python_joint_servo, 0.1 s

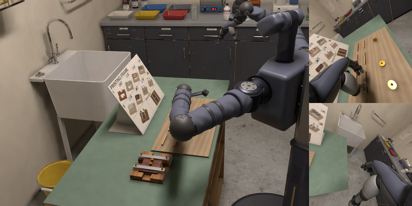R joints 97 54 -63 107 -106 97 -131, 537 -246 293, 0 0 -100, 100 0 0, 96, tips 15 -12 123, 21 106 124, 4 106 125, -13 107 122, -28 104 102. L joints 98 87 -103 137 75 -51 18, 398 259 81, 1 1 -100, -81 58 0, 28, tips 16 -26 124, 24 -69 125, 6 -69 125, -10 -40 65, -21 -39 59. Torso joints 656. Base. Camera -607 1228 966, 68 -54 -50, -65 -75 -8
right.servo_j([1.691, 0.934, -1.096, 1.872, -1.852, 1.695, -2.295])
right.gripper.move(0.096)
right.move_thumb(0.015, -0.012, 0.123)
right.move_index(0.021, 0.106, 0.124)
right.move_middle(0.004, 0.106, 0.125)
right.move_ring(-0.013, 0.107, 0.122)
right.move_little(-0.028, 0.104, 0.102)
left.servo_j([1.705, 1.526, -1.789, 2.390, 1.317, -0.886, 0.313])
left.gripper.move(0.028)
left.move_thumb(0.016, -0.026, 0.124)
left.move_index(0.024, -0.069, 0.125)
left.move_middle(0.006, -0.069, 0.125)
left.move_ring(-0.010, -0.040, 0.065)
left.move_little(-0.021, -0.039, 0.059)
torso.move(0.656)
base.move(0.000, 0.000, 0.000)

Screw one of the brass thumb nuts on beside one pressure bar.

right.servo_j([1.687, 0.937, -1.097, 1.874, -1.852, 1.691, -2.295])
left.servo_j([1.704, 1.248, -1.814, 2.407, 1.060, -0.954, 0.776])
left.gripper.move(0.035)
left.move_thumb(0.015, -0.022, 0.124)
left.move_index(0.024, -0.072, 0.126)
left.move_middle(0.006, -0.071, 0.125)
left.move_ring(-0.010, -0.040, 0.067)
left.move_little(-0.021, -0.039, 0.060)
torso.move(0.658)
